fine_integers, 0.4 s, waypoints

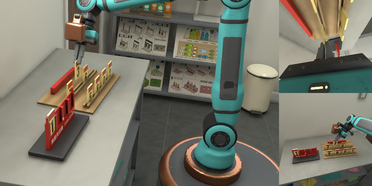R 641 190 143, -3 53 -85, -100 -5 0, 5. Camera 107 1343 673, 21 -86 -46, -96 -28 8
64059,19048,14272,-19520,18657,5643,488

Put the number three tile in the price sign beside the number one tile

61855,27777,20556,-19670,18513,5730,0
